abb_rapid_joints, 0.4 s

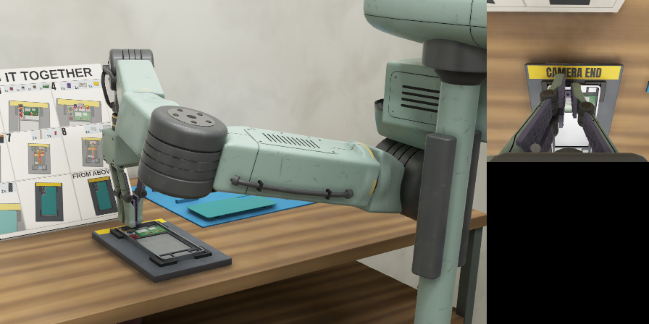R joints -75 100 80 107 78 96 157, 668 163 45, 0 0 -100, -19 -98 0, 7. Torso joints 617. Base. Camera -332 943 477, 67 -70 -26, -72 -69 3
MoveAbsJ [-74.9,100.0,80.2,107.1,77.5,96.2,157.0], vmax, fine, tool0;
g_MoveTo 6.9;
Set_torso [617.1];
Set_base [0.0,0.0,0.0];

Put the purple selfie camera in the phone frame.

MoveAbsJ [-75.3,99.8,80.2,107.7,78.1,95.6,156.8], vmax, fine, tool0;
g_MoveTo 4.6;
